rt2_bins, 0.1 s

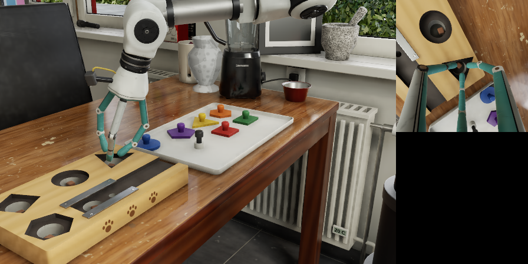R 624 1 57, 30 10 -95, 54 -84 8, 26, tips 0 -21 199, 17 11 200, -15 9 199. Base. Camera -46 581 430, 56 -75 -35, -80 -60 0

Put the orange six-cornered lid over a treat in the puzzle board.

0 130 115 134 129 129 117 212 128 128 128 128 128 128 128 128 128 128 128 128
